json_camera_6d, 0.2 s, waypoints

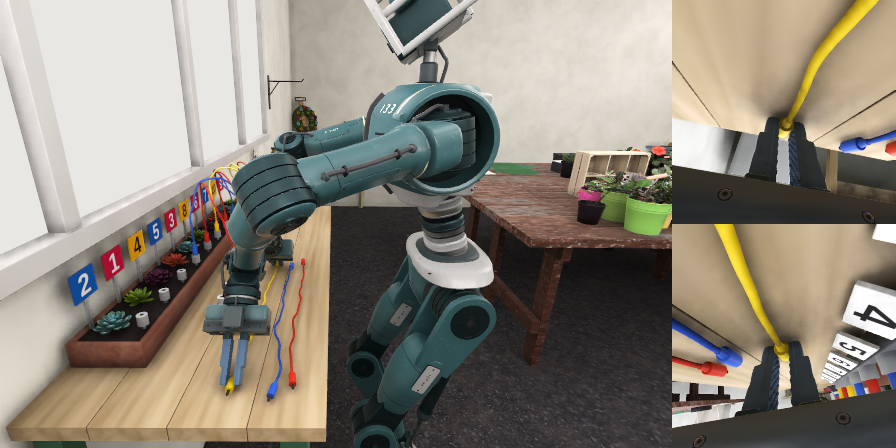R -173 111 1049, -1 42 91, -100 -1 0, 11. L -179 264 609, -1 90 -43, 100 1 0, 11. Base. Camera 466, 1 -94 -33
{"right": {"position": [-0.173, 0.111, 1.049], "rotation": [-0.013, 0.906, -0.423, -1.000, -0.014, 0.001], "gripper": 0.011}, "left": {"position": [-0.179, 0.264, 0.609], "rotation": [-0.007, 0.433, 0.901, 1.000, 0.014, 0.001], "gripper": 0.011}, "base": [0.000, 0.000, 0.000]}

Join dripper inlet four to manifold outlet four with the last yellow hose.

{"right": {"position": [-0.175, 0.104, 1.046], "rotation": [-0.015, 0.903, -0.429, -1.000, -0.017, -0.001], "gripper": 0.000}, "left": {"position": [-0.181, 0.255, 0.607], "rotation": [-0.006, 0.430, 0.903, 1.000, 0.014, 0.000], "gripper": 0.000}, "base": [0.000, 0.000, 0.000]}
